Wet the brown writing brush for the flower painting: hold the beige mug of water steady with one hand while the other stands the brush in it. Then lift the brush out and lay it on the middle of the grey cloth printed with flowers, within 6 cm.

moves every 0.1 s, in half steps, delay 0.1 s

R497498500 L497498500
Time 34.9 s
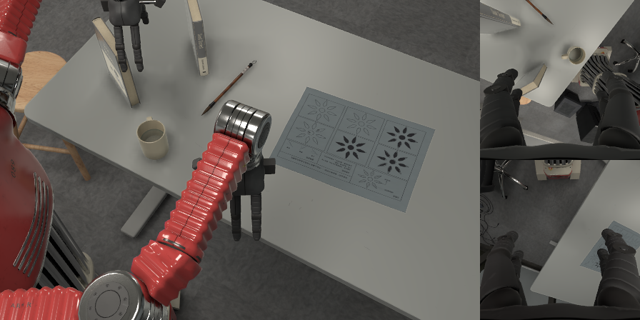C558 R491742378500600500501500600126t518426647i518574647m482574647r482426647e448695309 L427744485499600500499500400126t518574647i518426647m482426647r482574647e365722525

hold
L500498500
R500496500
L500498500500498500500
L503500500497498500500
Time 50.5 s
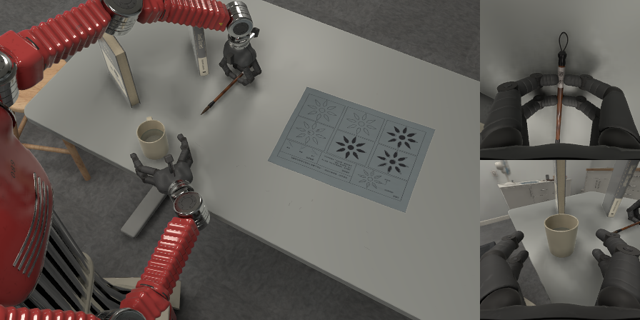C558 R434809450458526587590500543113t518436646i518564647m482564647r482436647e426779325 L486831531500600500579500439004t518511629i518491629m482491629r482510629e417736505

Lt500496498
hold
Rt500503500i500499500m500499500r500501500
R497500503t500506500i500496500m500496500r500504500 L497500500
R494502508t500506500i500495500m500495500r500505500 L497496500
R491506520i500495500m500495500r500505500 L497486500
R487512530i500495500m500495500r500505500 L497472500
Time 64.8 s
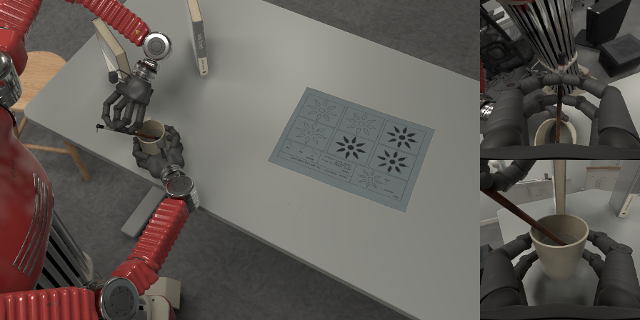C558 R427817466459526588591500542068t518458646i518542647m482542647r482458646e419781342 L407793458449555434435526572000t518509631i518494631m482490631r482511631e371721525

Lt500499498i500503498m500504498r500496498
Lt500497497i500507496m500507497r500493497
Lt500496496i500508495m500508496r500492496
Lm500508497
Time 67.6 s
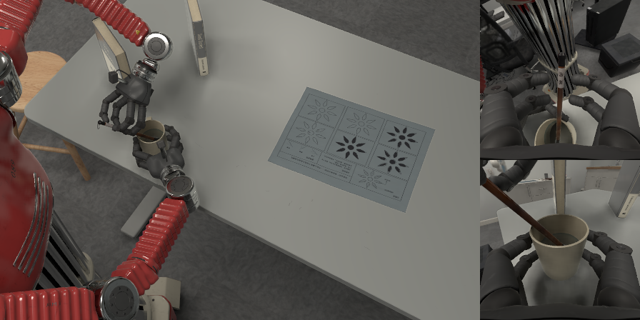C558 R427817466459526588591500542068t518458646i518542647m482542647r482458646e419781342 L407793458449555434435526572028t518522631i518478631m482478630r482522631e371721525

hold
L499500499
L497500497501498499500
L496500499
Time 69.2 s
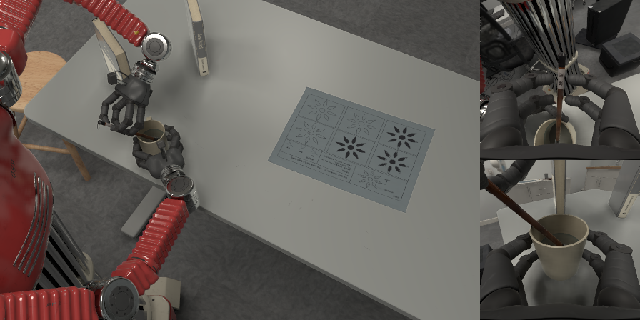C558 R427817466459526588591500542068t518458646i518542647m482542647r482458646e419781342 L407794457450556434435526571015t518516631i518485631m482485630r482514630e370721525

Lt500496500i500505500m500505500r500495500
Lt500496500i500505500m500505500r500495500
Lt500496500i500505500m500499500r500500499
Lt500500499i500501499m500502499r500498499
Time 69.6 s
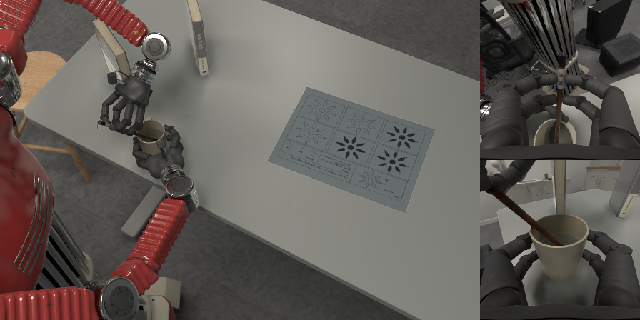C558 R427817466459526587591500542068t518458646i518542647m482542647r482458646e419781342 L407794457450556434435526571006t518512631i518490631m482489631r482511632e370721525

Lt500499498i500504497m500505497r500495497
Lt500497497i500506496m500508496r500492496
hold
hold
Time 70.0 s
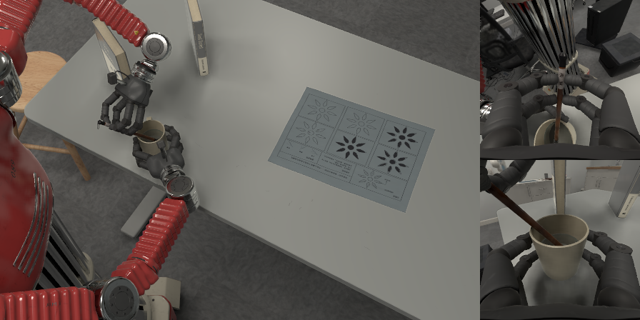C558 R427817466459526588591500542068t518458646i518542647m482542647r482458646e419781342 L407794458450556434435526571005t518512630i518491630m482490630r482510631e370721525

hold
hold
hold
hold
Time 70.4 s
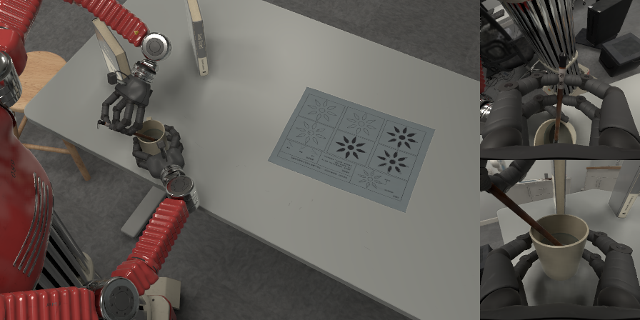C558 R427817466459526588591500542068t518458646i518542647m482542647r482458646e419781342 L407794457450556434435526571005t518512630i518491630m482490630r482510631e370721525

hold
hold
hold
hold
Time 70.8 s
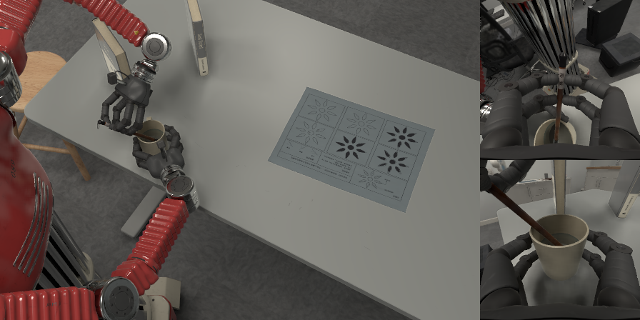C558 R427817466459526588591500542068t518458646i518542647m482542647r482458646e419781342 L407794458450556434435526571005t518512630i518491630m482490630r482510631e370721525

hold
hold
hold
hold
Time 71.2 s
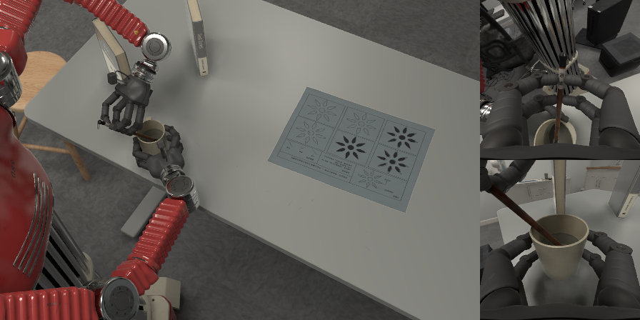C558 R427817466459526588591500542068t518458646i518542647m482542647r482458646e419781342 L407794458450556434435526571005t518512630i518491630m482490630r482510631e370721525

hold
hold
hold
L497490500
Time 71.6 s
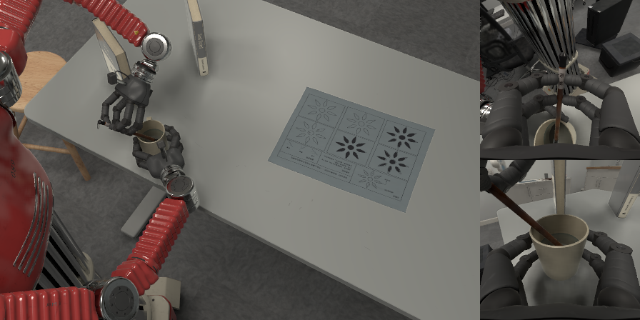C558 R427817466459526588591500542068t518458646i518542647m482542647r482458646e419781342 L407794457450556434435526571005t518512630i518491630m482490630r482510631e370721525

L494478500t500495498i500507496m500509495r500490495
L490460499499502501500t500495497i500508495m500510494r500489494
L486444497
L482428496499502501500
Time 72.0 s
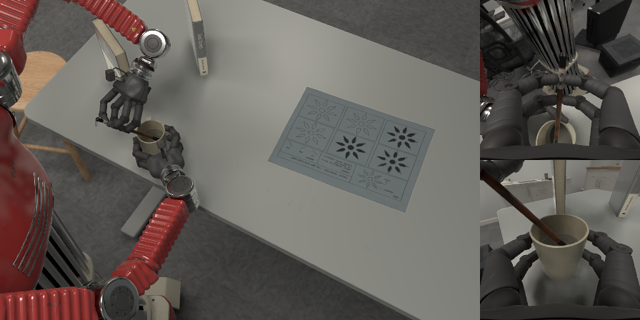C558 R427817466459526587591500542068t518458646i518542647m482542647r482458646e419781342 L406788457449555434435526572004t518511630i518491630m482490630r482510630e366720525

L479416496
L483416494499502501500m500510494
L493424496499504499500
L517448497501506496500
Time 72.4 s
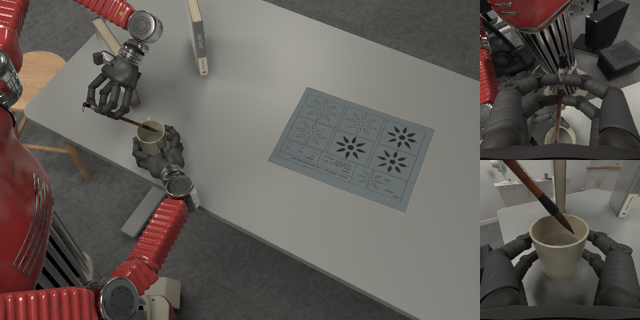C558 R427817466459526587591500542068t518458646i518542647m482542647r482458646e419781342 L402771456448555435436526572004t518511630i518492630m482490630r482510630e359719525

L541472499507506490500
L568500500511508486500
L586522502516510482500
L598536502517512477500
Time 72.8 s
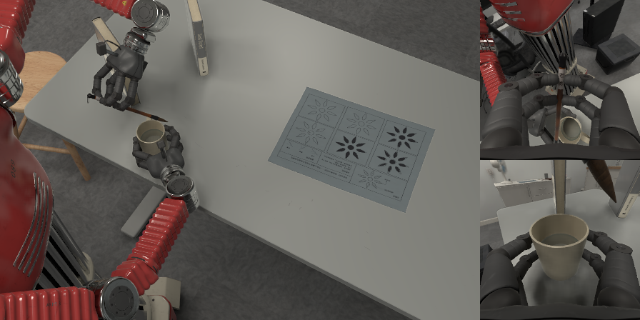C558 R427817466459526588591500542068t518458646i518542647m482542647r482458646e419781342 L413768457450563441443527577004t518511630i518492629m482490630r482510630e371719525

L603540502518512476500e595492487
Re503496500 L603540502518512476500e593488480
L603538502518512476500
L602540503518510476500
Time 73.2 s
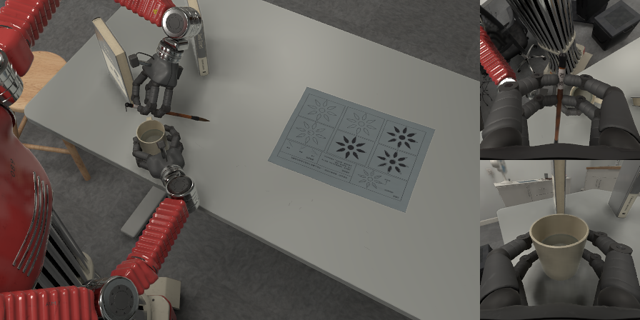C558 R427817466459526588591500542068t518458646i518542647m482542647r482458646e420780342 L435777457457578455454525586004t518511630i518492629m482490630r482510630e391717521

L605542503518510476500
L602542503517510477500
L602542500516508479500
L602544500516506479500
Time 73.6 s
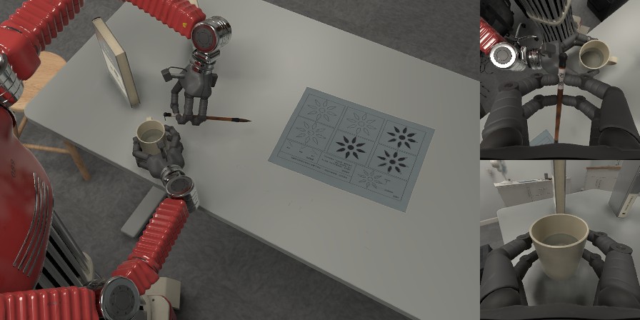C558 R427817466459526588591500542068t518458646i518542647m482542647r482458646e420780342 L458787458467589468465520591004t518511630i518492629m482490630r482510630e408718513

L602544503514506480500e572504453
L600544504514506483500
L602544503516506482500
L600546502514506480500
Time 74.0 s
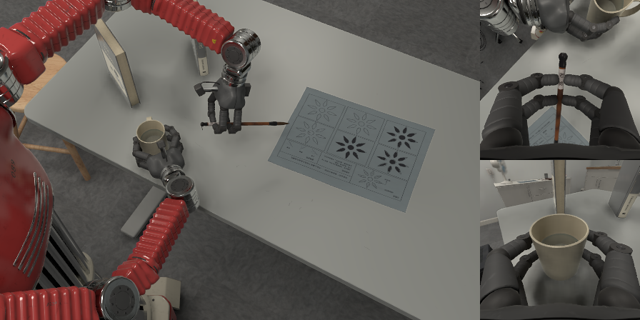C558 R427817466459526588591500542068t518458646i518542647m482542647r482458646e420780342 L480797459477595478471514595004t518511630i518492629m482490630r482510630e423720502

L602546503514506480500
L602546503513506482500
L600546502514506483500
L599544503516506482500
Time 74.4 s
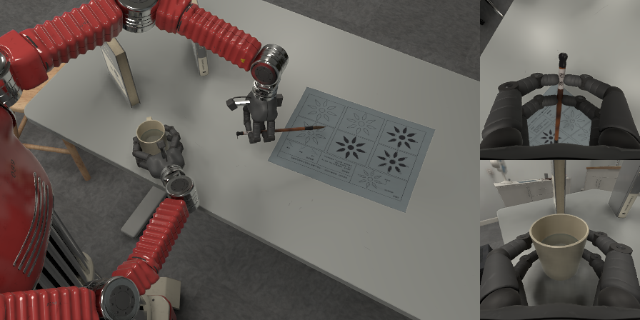C558 R427817466459526588591500542068t518458646i518542647m482542647r482458646e420780342 L502807459488599488478509597004t518511630i518492629m482490630r482510630e436725487

L598544504514506480500
L583538504511504483500
L571530503510504487500
L551520503507504490500
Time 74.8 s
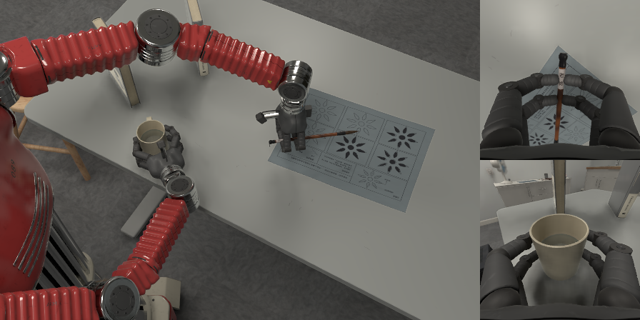C558 R427817466459526588591500542068t518458646i518542647m482542647r482458646e420780342 L522816460499600497482502598004t518511630i518492629m482490630r482510630e445733467

L531512503504502493500
L513504504t500496498i500508496r500489493
L503500503503500497500
hold
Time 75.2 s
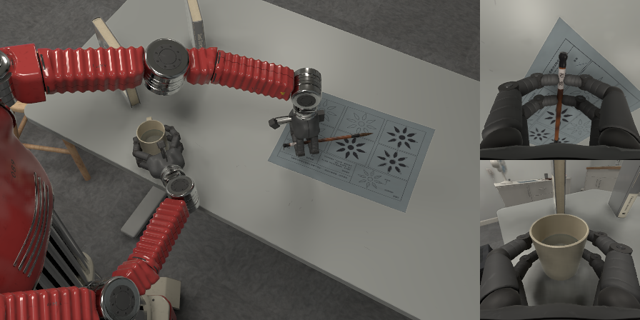C558 R427817466459526588591500542068t518458646i518542647m482542647r482458646e420780342 L528819460502600500484500599004t518511630i518492629m482490630r482510630e447737458

hold
hold
hold
R499496501
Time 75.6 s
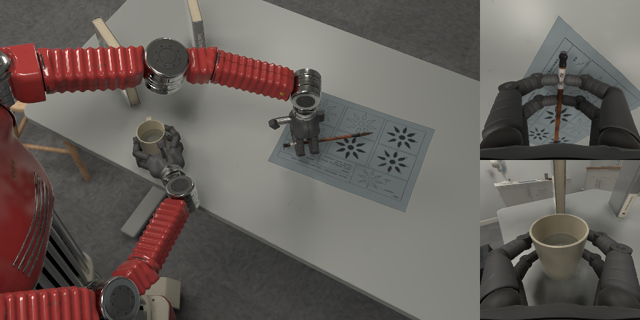C558 R428817466459526588591500542068t518458646i518542647m482542647r482458646e420780342 L528819460503600501484500599004t518511630i518492630m482490630r482510630e447736459

L499496499
Re504508496 Le500500508
Re509514492 Le500500517
Re513516490 L499496501e500502523
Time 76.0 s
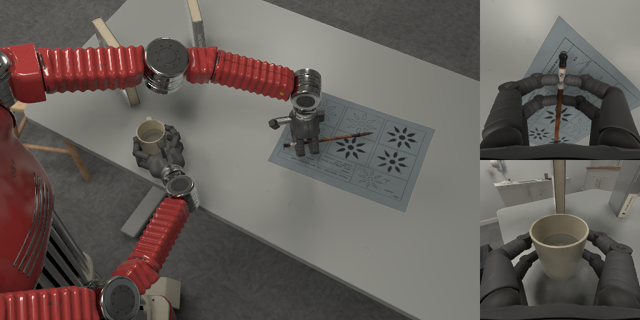C558 R427817466459526588591500542068t518458646i518542647m482542647r482458646e420782341 L528819460503600501484500599004t518511630i518492630m482490630r482510630e447736461

Re514516489 Le500504523
R499494499e514520489 L497494500e499506524
Re517522489 Le499508527
Re520524489 Le500510525
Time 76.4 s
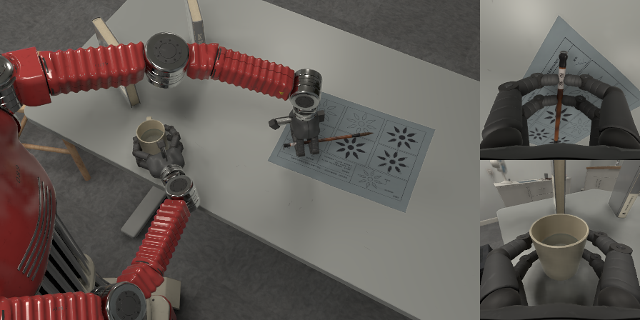C558 R428817466459526587591500542068t518458646i518542647m482542647r482458646e424785339 L528819460503600501484500599004t518511630i518492630m482490630r482510630e447737466

Re523526489 Le500512525
Re525526489 Le500512525
Re525526489 Le499514524
Re525524489 Le500516523
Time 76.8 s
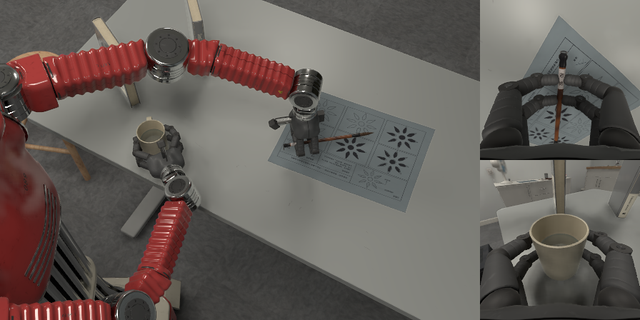C558 R428817466459526588591500542068t518458646i518542647m482542647r482458646e429791336 L528819460503600501484500599004t518511630i518492630m482490630r482510630e447740471

Re525524492 L499494501e500516520
Re525524492 Le500518520
Re527524493 Le500518520
Re527522493 Le500518517
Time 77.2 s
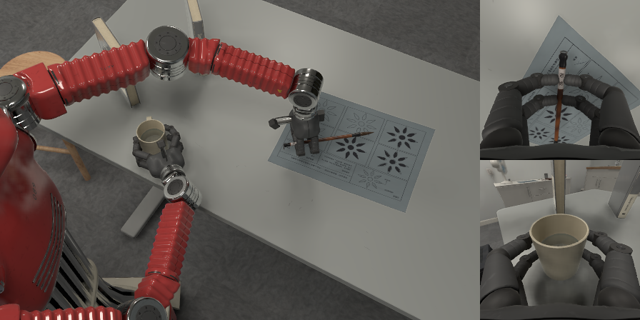C558 R427817466459526587591500542068t518458646i518542647m482542647r482458646e435796334 L528819460503600501484500599004t518511630i518492630m482490630r482510630e447744475

Re527522496 Le500520517
Re527520496 Le500520517
Re527520496 Le500520514
Re527518496 Le500522514
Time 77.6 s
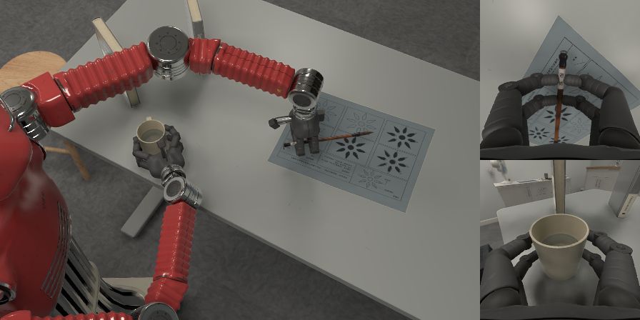C558 R427817466459526588591500542068t518458646i518542647m482542647r482458646e440800333 L528819460503600501484500599004t518511630i518492630m482490630r482510630e447748479

Re525516497 L497498500e501522513
Re525516497 Le501522513
R500498500e521514499 Le501518510
Re517510500 Le501514507
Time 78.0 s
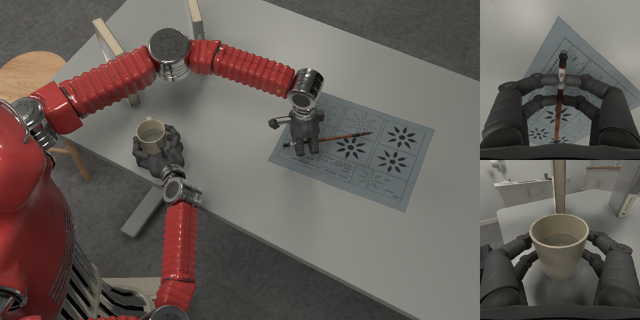C558 R427817466459526587591500542068t518458646i518542647m482542647r482458646e446803332 L528819460503600501484500599004t518511630i518492630m482490630r482510630e447752482

R497498500e513508499 Le501512504
Re510508499 Le503512503
L500500500
hold
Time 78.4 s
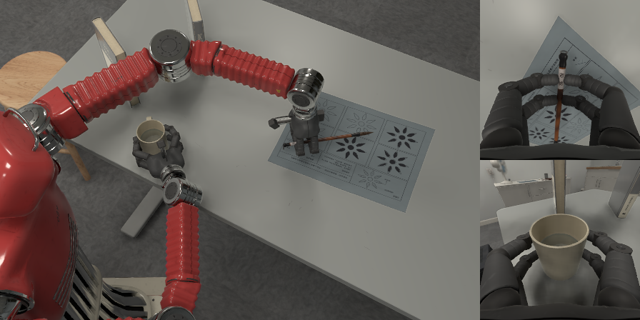C558 R427817466459526588591500542068t518458646i518542647m482542647r482458646e448804332 L528819460503600501484500599004t518511630i518492630m482490630r482510630e448754483

hold
hold
hold
L497498500
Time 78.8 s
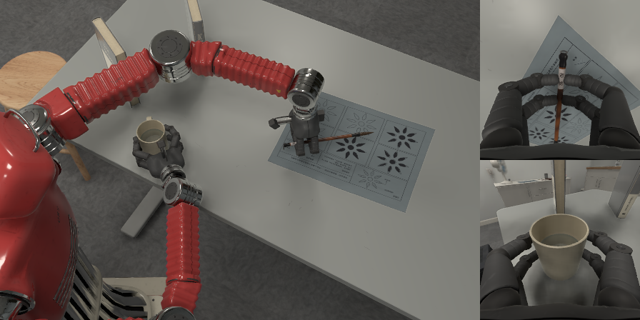C558 R427817466459526588591500542068t518458646i518542647m482542647r482458646e448804332 L528819460503600501484500599004t518511630i518492630m482490630r482510630e448754482

hold
L500496500
L513498501
L528498503
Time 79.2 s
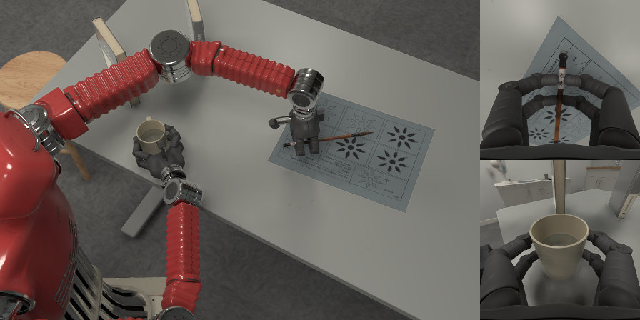C558 R427817466459526587591500542068t518458646i518542647m482542647r482458646e448804332 L528819460503600501484500599004t518511630i518492630m482490630r482510630e448755481

L542502506
L549504507
L548514506
L538528504
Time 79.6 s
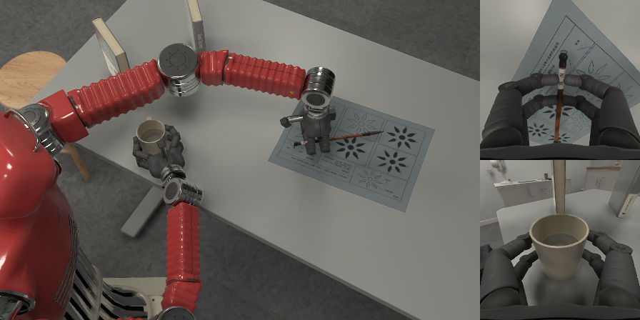C558 R427817466459526588591500542068t518458646i518542647m482542647r482458646e448804332 L538820461502600500484500599004t518511630i518492630m482490630r482510630e456759466

L524538504
L508538503
L501528501
L499516501501498499500
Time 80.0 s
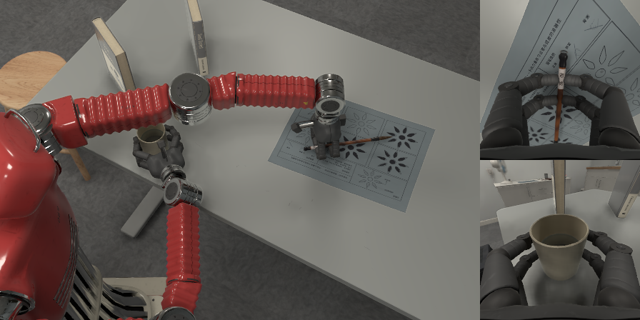C558 R428817466459526587591500542068t518458646i518542647m482542647r482458646e448804332 L542828462503600500484500599004t518511630i518492629m482490630r482509630e459764457

L499512501
hold
L499508501500500500500
L499508501t500495498i500507497m500510496r500490496
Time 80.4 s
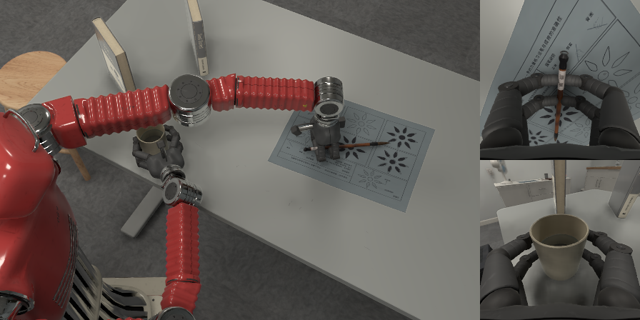C558 R427817466459526588591500542068t518458646i518542647m482542647r482458646e448805332 L542829462503600501483500599004t518511630i518492629m482490629r482509628e458765457

hold
hold
L500498500500500500500
hold
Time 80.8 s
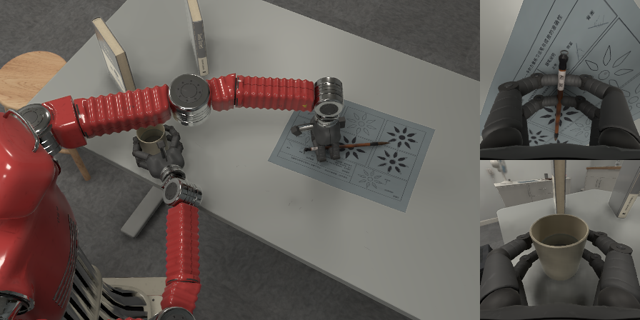C558 R427817466459526588591500542068t518458646i518542647m482542647r482458646e448805332 L543829462504600501483500599003t518511630i518492630m482490629r482509628e458765457

hold
hold
L497496500500500500500
Lt500495496i500508495m500509496r500491496
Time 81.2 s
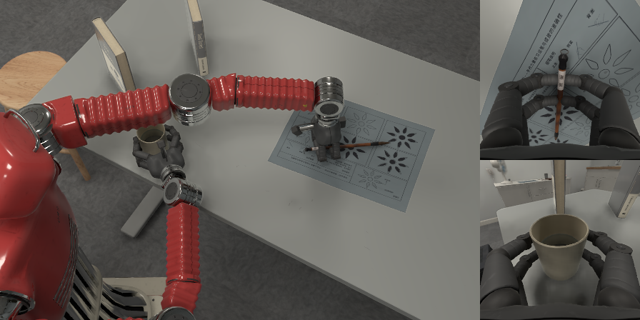C558 R427817466459526587591500542068t518458646i518542647m482542647r482458646e448805332 L543829462504600501483500599004t518511630i518491630m482490629r482509629e458764457

hold
hold
hold
Rt500507499i500489499m500489499r500511499 L497500500t500497498i500505497m500505498r500495498
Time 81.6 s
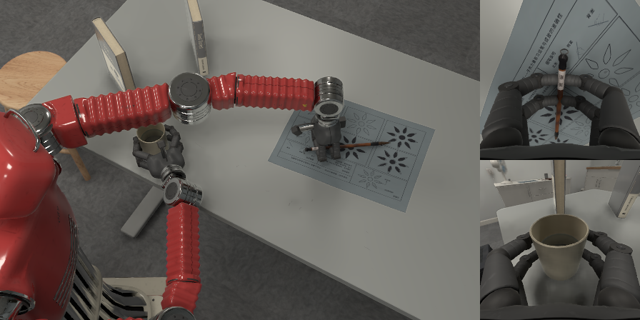C558 R427817466459526587591500542068t518458646i518542647m482542647r482458646e448804332 L543829462504600501483500599004t518511630i518491630m482490629r482509629e458764458

Rt500501500i500499500m500499500r500501500 L496506501t500499500i500501500m500501500r500499500
Rt500499500i500501500m500501500r500499500 L493508501500500503500t500501500i500499500m500499500r500501500
hold
Rt500499500i500501500m500501500r500499500 Lt500502500i500499500r500501500
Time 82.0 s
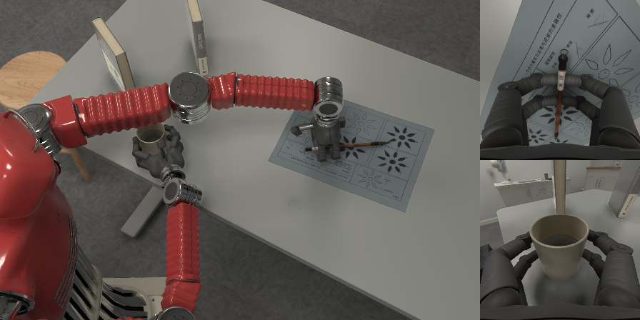C558 R427817466459526587591500542071t518456646i518543647m482544647r482457646e448805332 L542830462504600501483500599005t518512630i518491630m482489630r482511630e458765458

Rr500499500 Lt500502500i500498500m500499500
Rt500496500i500504500m500504500r500496500 Lt500505500i500495500m500495500r500505500
Rt500493500i500508500m500508500r500493500 Lt500507500i500490500m500492500r500508500
Rt500490500i500510500m500510500r500490500 Lt500510502i500488501m500489501r500511501
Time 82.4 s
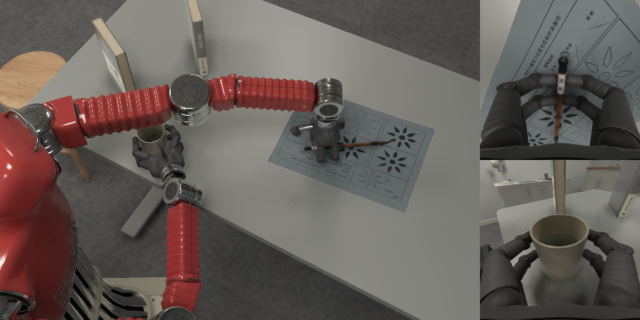C558 R427817466459526588591500542076t518454646i518545647m482546647r482454646e448804332 L542830462503600501483500599012t518515630i518488630m482486630r482513630e458765458

Rt500491500i500510500m500509500r500490500 Lt500511502i500487501m500488501r500512501
Ri500506500 Lt500508501i500491500r500509501
Lt500504500
Lr500503500
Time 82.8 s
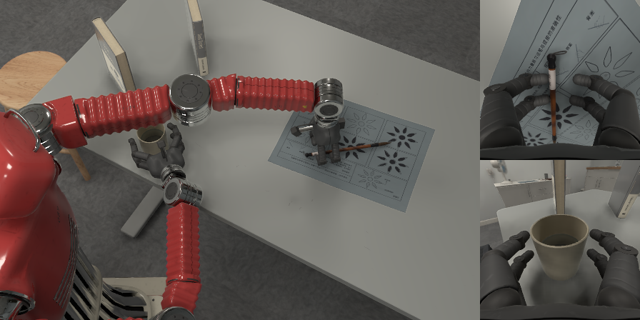C558 R427817466459526588591500542095t518444647i518555647m482555647r482445647e448804332 L542830462503600501483500599035t518526632i518475631m482475631r482524631e458765458

Lt500500499
hold
hold
hold
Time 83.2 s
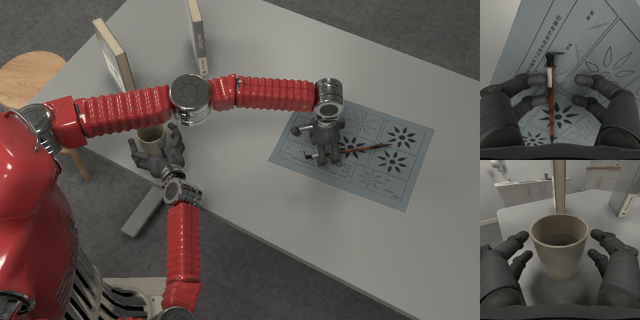C558 R427817466459526588591500542096t518444647i518556647m482556647r482444647e448805332 L542830462503600501483500599038t518527631i518473630m482473631r482527631e458765458

hold
hold
L499494501
hold
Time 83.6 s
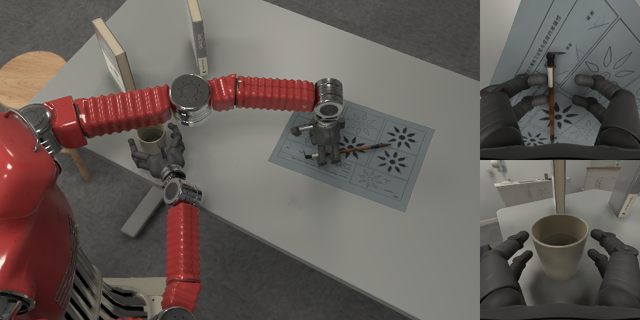C558 R428817466459526588591500542096t518444647i518556647m482556647r482444647e448805332 L542830462503600501483500599038t518527631i518473630m482473631r482527631e458765458

hold
R501494496 L496492499
R504488487 L493482499
R510476473 L487466499
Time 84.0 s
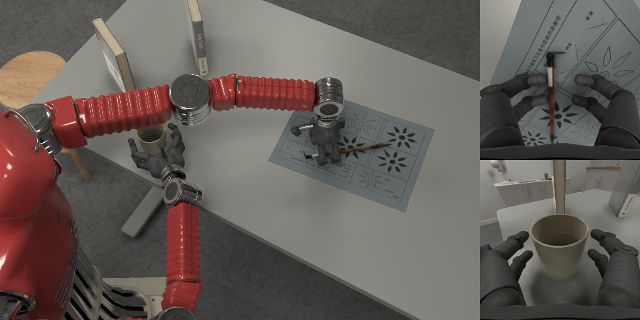C558 R428816465459526588591500542096t518444647i518556647m482556647r482444647e449804331 L542829462503600501483500599038t518527631i518473630m482473631r482527631e458764460

R518462453 L479448499
R528450438 L473434499
R530446434 L472428497499500501500
R526454443 L475436497
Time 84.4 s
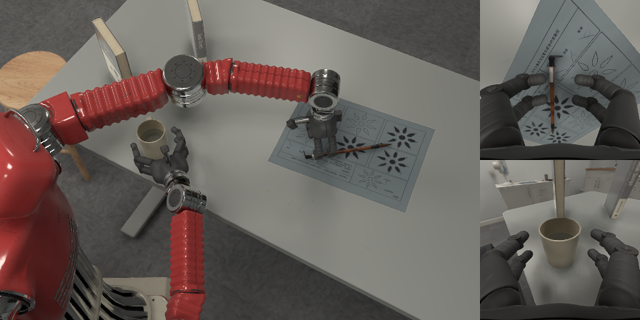C558 R433808455459526588591500542096t518444647i518556647m482556647r482444647e452800320 L538818462503600501483500599038t518527631i518473630m482473631r482527631e454756471

R518468462 L482456499
R509480477e504490479 L489474500
Re503494492 L496488499
hold
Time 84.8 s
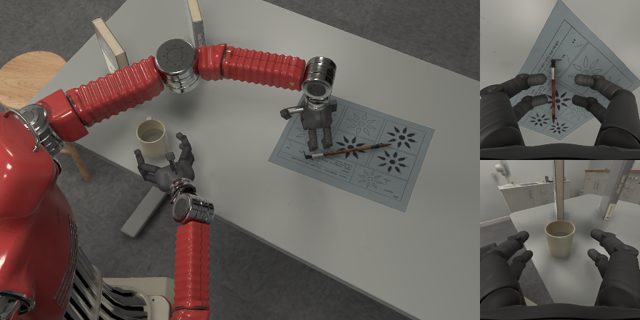C558 R436803447459526588591500542096t518444647i518556647m482556647r482444647e453797314 L535810461503600500483500599038t518527631i518473630m482473631r482527631e452752474

hold
hold
hold
hold
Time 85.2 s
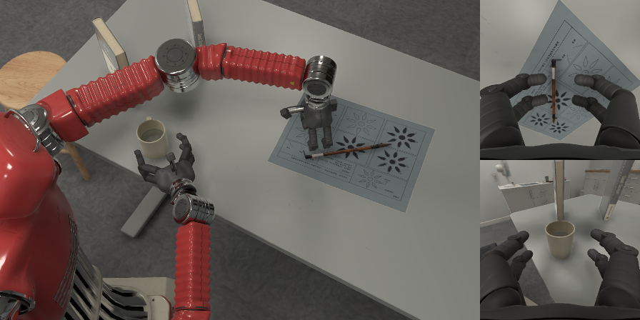C558 R436803447459526588591500542096t518444647i518556647m482556647r482444647e453798315 L535810461503600500483500599038t518527631i518473630m482473631r482527631e452752473

hold
hold
hold
hold
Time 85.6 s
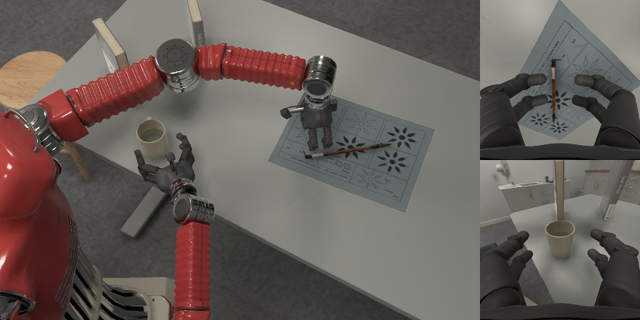C558 R436803447459526588591500542096t518444647i518556647m482556647r482444647e453798315 L535810461503600500483500599038t518527631i518473630m482473631r482527631e452752473

hold
hold
hold
hold
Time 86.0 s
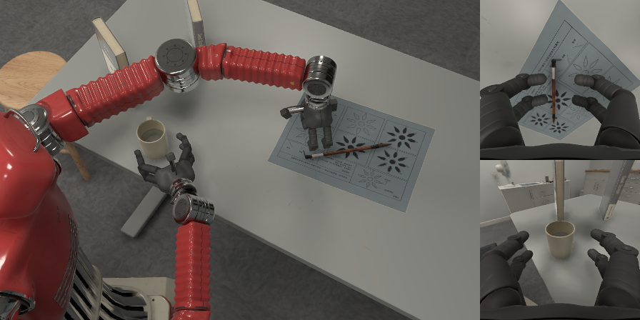C558 R436803447459526588591500542096t518444647i518556647m482556647r482444647e453798315 L535810461503600500483500599038t518527631i518473630m482473631r482527631e452752473

hold
hold
hold
hold
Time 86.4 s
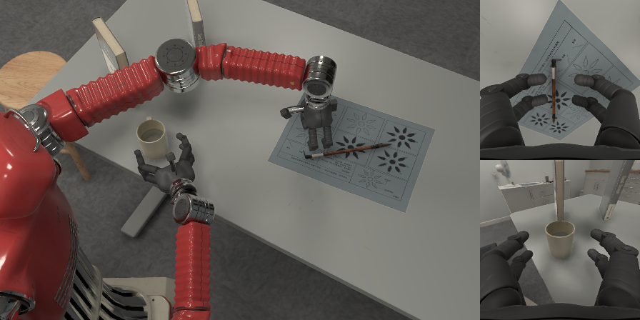C558 R436803447459526588591500542096t518444647i518556647m482556647r482444647e453798315 L535810461503600500483500599038t518527631i518473630m482473631r482527631e452752473

done
